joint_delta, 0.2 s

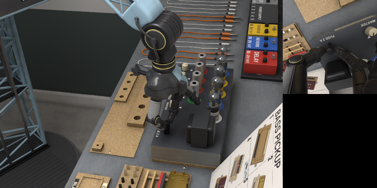R joints -1 57 15 78 -17 47 -78, 846 142 96, 0 0 -100, -16 99 0, 18, tips 0 -22 175, 30 115 164, 0 19 178, -30 115 165. Torso joints 666. Camera 1507 -495 867, -62 52 -59, 68 73 -7

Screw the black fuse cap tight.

R501501503499490503483501t500499500i500501499m500500499r500501500
